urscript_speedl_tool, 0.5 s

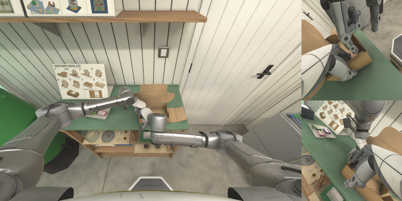R -56 607 371, -18 97 14, -38 -20 90, 42, tips 12 11 134, 16 91 136, 7 47 80, -10 44 72. L -79 672 459, -14 99 0, -99 -14 -4, 3, tips 17 -39 134, 27 -58 134, 6 -58 133, -11 -58 131. Base. Head 0 48. Camera 695, 0 74 67, 100 0 0

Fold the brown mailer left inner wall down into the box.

speedl(in_tool([0.004, -0.001, 0.019, 0.00, 0.00, 0.00]), a=5) # right
rq_move(152) # right
set_thumb([0.000, 0.000, 0.000]) # right
set_index([0.000, 0.000, 0.000]) # right
set_middle([0.000, 0.000, 0.000]) # right
set_ring([0.000, 0.000, 0.000]) # right
speedl(in_tool([0.000, 0.001, 0.000, 0.00, 0.00, 0.00]), a=5) # left
rq_move(255) # left
set_thumb([0.000, -0.001, 0.002]) # left
set_index([0.000, 0.000, 0.000]) # left
set_middle([0.000, 0.000, 0.000]) # left
set_ring([0.000, 0.000, 0.000]) # left
set_base([0.000, 0.000, 0.000])
set_head([0.00, 0.00])
